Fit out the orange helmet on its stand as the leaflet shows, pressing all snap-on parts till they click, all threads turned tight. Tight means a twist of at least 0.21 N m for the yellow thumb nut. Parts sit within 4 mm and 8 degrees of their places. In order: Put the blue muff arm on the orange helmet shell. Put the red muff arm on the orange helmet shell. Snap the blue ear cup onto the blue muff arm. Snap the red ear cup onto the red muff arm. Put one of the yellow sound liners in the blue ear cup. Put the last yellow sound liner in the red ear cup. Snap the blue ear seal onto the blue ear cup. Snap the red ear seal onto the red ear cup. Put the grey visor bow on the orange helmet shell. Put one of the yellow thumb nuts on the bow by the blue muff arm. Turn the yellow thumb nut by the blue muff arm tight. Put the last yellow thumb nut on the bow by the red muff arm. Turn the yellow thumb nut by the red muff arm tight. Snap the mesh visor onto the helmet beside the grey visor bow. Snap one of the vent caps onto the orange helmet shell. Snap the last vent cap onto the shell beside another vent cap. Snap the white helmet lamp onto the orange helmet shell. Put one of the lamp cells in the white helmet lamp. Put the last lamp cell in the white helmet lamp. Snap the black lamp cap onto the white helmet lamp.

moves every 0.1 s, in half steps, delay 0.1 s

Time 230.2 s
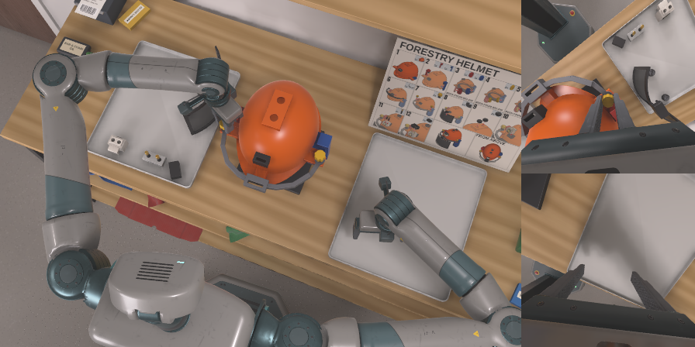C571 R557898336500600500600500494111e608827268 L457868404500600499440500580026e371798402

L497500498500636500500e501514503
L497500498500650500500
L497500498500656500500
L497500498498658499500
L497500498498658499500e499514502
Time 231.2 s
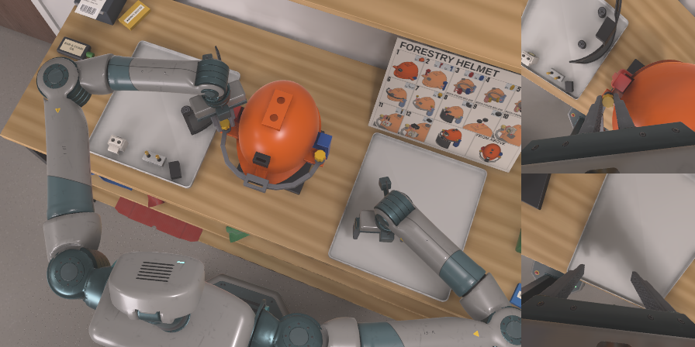C571 R557898336500600500600500494111e608827268 L457868404500600500598500518026e371804403

L497500498499658502500
L497500498499658502500
L497500498500640500500
L497500498500610500504e502506501
L498498496500462500500
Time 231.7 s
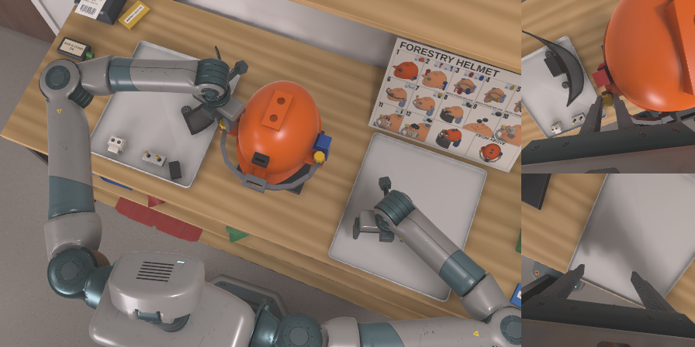C571 R557898336500600500600500494111e608827268 L456868404500600500571500430026e372807403

hold
hold
hold
hold
hold
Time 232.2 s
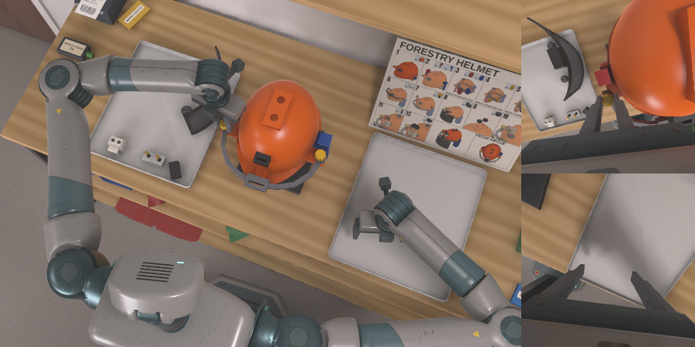C571 R557898336500600500600500494111e608827268 L456868404499600500588500453025e372806403

L497498501501504498490
L497498501501516498500
L497498501501526498500
L498498499500532500500
L498498496500534500500
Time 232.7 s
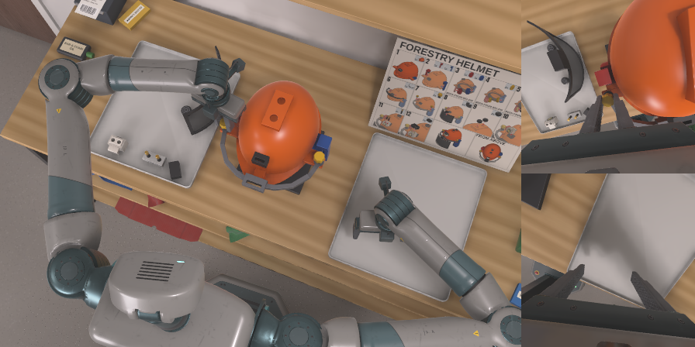C571 R557898336500600500600500494111e608827268 L456868404500600500584500446025e371806403

L497498498500496500500
hold
hold
hold
hold
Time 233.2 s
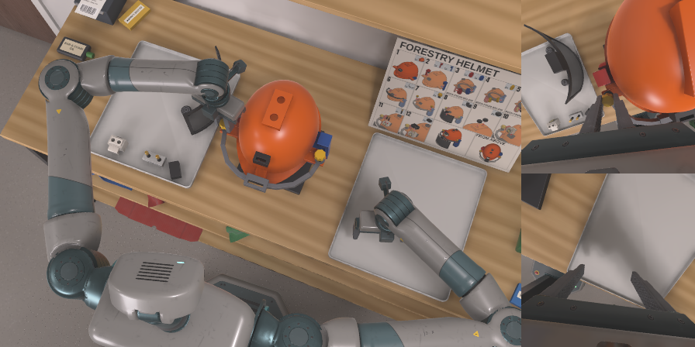C571 R557898336500600500600500494111e608827268 L456868404500600500584500446025e372806403

L497498501500496500513
hold
hold
hold
hold
hold
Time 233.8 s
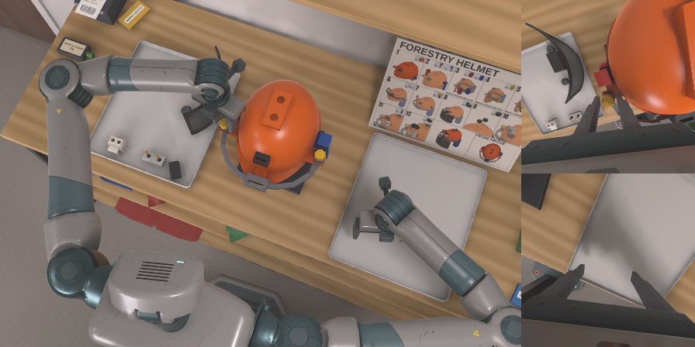C571 R557898336500600500600500494111e608827268 L456868404500600500585500447038e372806403

L497474498501496498500
L495452502501486498500
L483430522501454498500
L466428548501418498524e474452490
L458438575501386498500
L457458593501366498500
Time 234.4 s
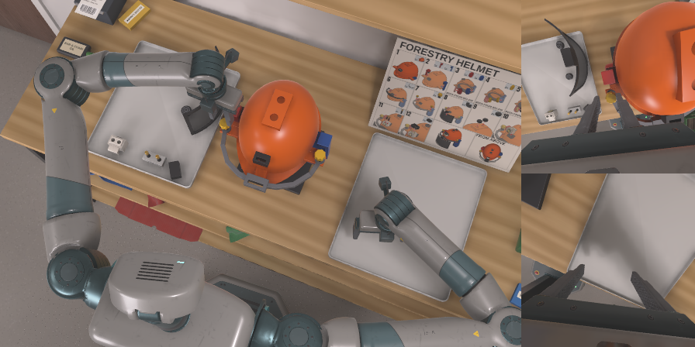C571 R557898336500600500600500494111e608827268 L454858408500600501596500471060e368799402

L465484599498356499500
L474506603498352499500e500498500
L480522601500354500500e508506502
L482532600500362500500e516508504
L484534594502380501500
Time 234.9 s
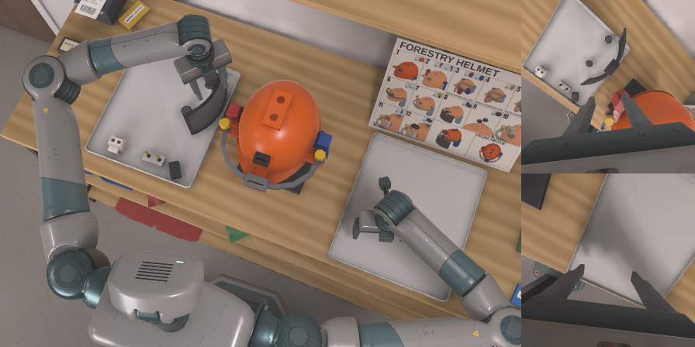C571 R557898336500600500600500494111e608827268 L448857428501600500578500562062e367799401

L483532582502404501500
L486522557502438501500
L491512532
L496504511503486499500
hold
